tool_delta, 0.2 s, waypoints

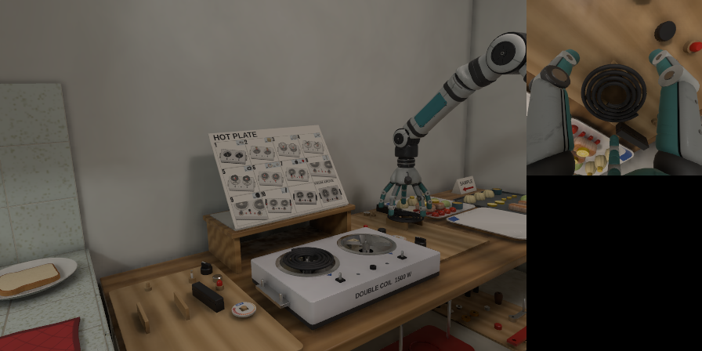R 499 366 1241, 0 100 0, -32 0 95, 156, tips 0 -86 147, 82 -27 147, 51 69 147, -51 70 147, -82 -27 147. Base. Camera 446, -1 18 98, 100 5 0

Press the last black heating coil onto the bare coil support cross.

R500500501500500500501t500500500i499500500m500500500r500500500l500500500 B500500500
